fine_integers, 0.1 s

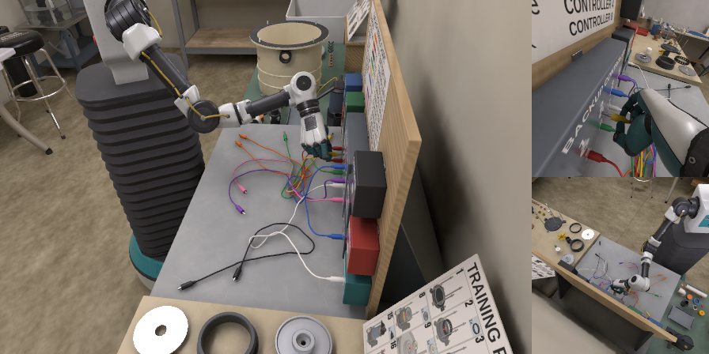R 479 -563 921, 37 -21 -90, -50 -87 0, 0, tips 17 37 105, 18 60 107, 7 45 62, -10 43 56, -22 42 51. Base. Camera 49 -1338 1583, 22 74 -64, 95 -32 -5
47850,-56308,92067,28597,-7568,6385,41,1683,3748,10514,1813,6028,10716,652,4549,6244,-1018,4337,5609,-2229,4192,5106,0,0,0

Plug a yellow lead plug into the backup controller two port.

47885,-56314,92182,28612,-7557,6379,0,1785,4451,10119,1912,5230,10318,657,4518,6176,-1018,4337,5510,-2194,4186,5120,4,-5,-3
